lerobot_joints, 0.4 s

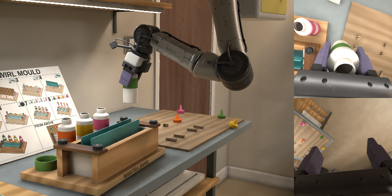R joints 32 131 -38 130 118 -70 40, 250 -501 536, 0 0 -100, -49 -87 0, 94. L joints -30 18 24 139 26 -88 9, 270 402 225, 42 8 -91, 20 -98 0, 50. Torso joints 760. Base. Camera -618 1446 388, 60 -78 -16, -79 -61 0
{"right_j1.pos": 31.7, "right_j2.pos": 131.0, "right_j3.pos": -38.2, "right_j4.pos": 129.8, "right_j5.pos": 117.8, "right_j6.pos": -69.8, "right_j7.pos": 39.9, "right_grip.pos": 100, "left_j1.pos": -30.2, "left_j2.pos": 18.3, "left_j3.pos": 24.5, "left_j4.pos": 138.7, "left_j5.pos": 25.6, "left_j6.pos": -88.0, "left_j7.pos": 9.2, "left_grip.pos": 53, "t1.pos": 760.2, "forward.pos": 0.0, "left.pos": 0.0, "turn_left.pos": 0.0}

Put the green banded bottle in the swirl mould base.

{"right_j1.pos": 31.7, "right_j2.pos": 131.0, "right_j3.pos": -38.2, "right_j4.pos": 129.8, "right_j5.pos": 117.8, "right_j6.pos": -69.8, "right_j7.pos": 39.9, "right_grip.pos": 100, "left_j1.pos": -27.7, "left_j2.pos": 22.3, "left_j3.pos": 40.5, "left_j4.pos": 128.8, "left_j5.pos": 31.2, "left_j6.pos": -89.9, "left_j7.pos": 14.2, "left_grip.pos": 47, "t1.pos": 760.2, "forward.pos": 0.0, "left.pos": 0.0, "turn_left.pos": 0.0}
